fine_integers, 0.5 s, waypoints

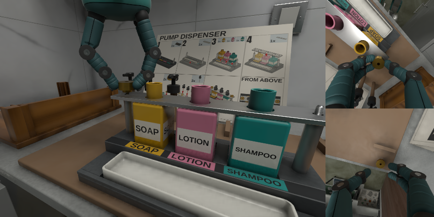R 447 -318 80, 0 2 -100, 100 -4 0, 38, tips 0 -28 145, 12 26 147, -12 26 147. L 434 81 137, 0 -1 -100, -34 94 -1, 19, tips 0 17 145, 12 -18 146, -12 -19 146. Base. Head 4 17. Camera 200 6 165, 95 6 -30, 6 -100 0
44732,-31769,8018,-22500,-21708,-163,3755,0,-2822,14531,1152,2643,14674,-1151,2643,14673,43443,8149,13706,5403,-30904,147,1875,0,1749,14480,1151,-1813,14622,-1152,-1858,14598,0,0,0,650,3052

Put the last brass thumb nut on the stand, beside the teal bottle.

44684,-31875,7575,-22391,-22000,102,3804,0,-2861,14580,1152,2678,14681,-1151,2678,14681,43453,8203,13665,5408,-30908,128,387,0,582,14017,1151,-925,14354,-1151,-761,14224,8,1,1,644,3051
